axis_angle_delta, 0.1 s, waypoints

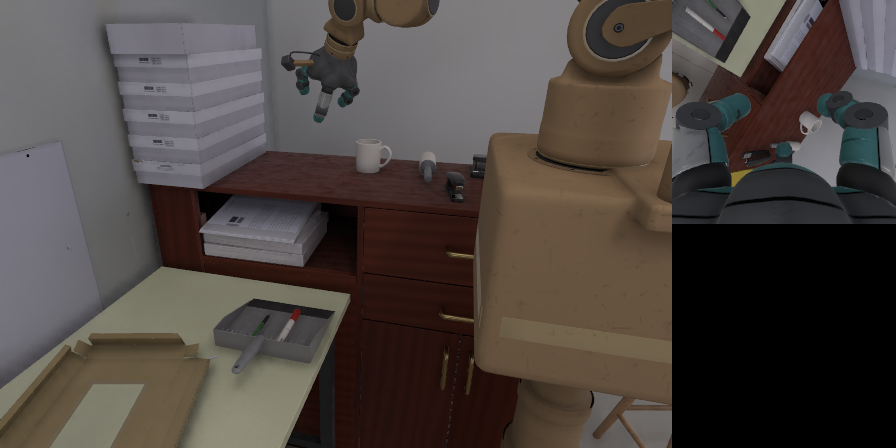R 508 -198 567, 40 -39 -83, 12 -88 47, 76, tips 0 -49 119, 42 24 119, -42 24 119. Camera 222 723 699, 25 -88 -40, -96 -27 0

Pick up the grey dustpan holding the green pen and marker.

position: 4.5 6.3 -4.6; rotation: -0.06 0.32 0.95 23.1; gripper: 5.7; thumb: 0.0 0.3 0.0; index: -0.3 -0.2 0.0; middle: 0.3 -0.2 0.0
